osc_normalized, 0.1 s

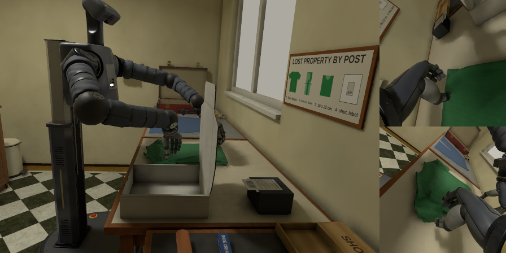R 409 -147 65, 0 10 -99, 6 99 10, 40, tips 15 19 124, 21 74 125, 4 74 125, -12 75 122, -28 77 109. L 616 -32 90, 19 8 -98, -57 82 -4, 42, tips 15 -19 124, 21 -75 125, 4 -76 125, -12 -75 122, -28 -78 110. Base. Camera 495 -1186 442, 0 97 -23, 100 1 5

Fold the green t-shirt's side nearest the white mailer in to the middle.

[0.007, -0.005, -0.017, -0.001, 0.001, 0.072, 0.17, 0.000, 0.000, 0.000, 0.000, 0.000, 0.000, 0.000, 0.000, 0.000, 0.000, 0.000, 0.000, 0.000, 0.000, 0.000, 0.060, -0.072, -0.025, 0.037, 0.002, -0.060, 0.13, 0.000, 0.000, 0.000, 0.000, 0.000, 0.000, 0.000, 0.000, 0.000, 0.000, 0.000, 0.000, 0.000, 0.000, 0.000, 0.000, 0.000, 0.000]
